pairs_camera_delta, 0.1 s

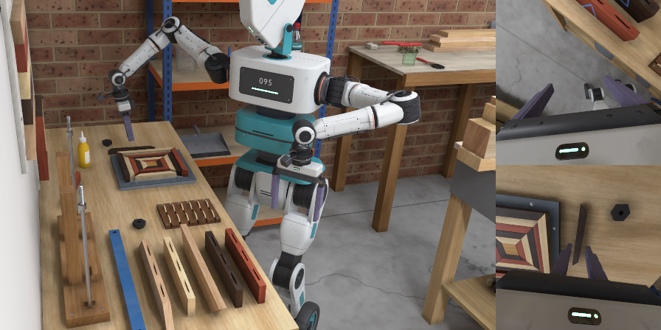R -497 -122 2310, 11 88 46, -31 -41 86, 34. L 145 140 1676, -6 91 42, -88 -24 40, 128. Base. Camera 957, 6 -91 -42

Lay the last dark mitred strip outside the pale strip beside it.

R: position x=-1 y=+4 z=+1 rotation rx=+0.1 ry=-0.1 rz=+0.1 | L: position x=+0 y=+0 z=+0 | base forward=+0 left=+0 turn_left=+0.0
